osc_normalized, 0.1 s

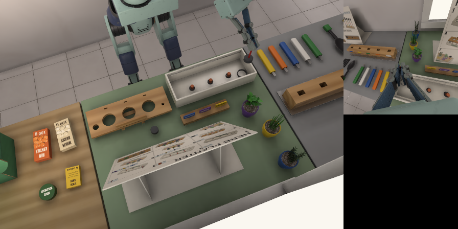R 509 273 216, 65 27 -71, 40 -92 1, 4. Base. Camera 950 -140 891, -40 10 -91, 35 94 -5

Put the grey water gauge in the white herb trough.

[-0.031, 0.022, -0.131, -0.001, 0.002, 0.021, 1.00, 0.000, 0.000, 0.000]
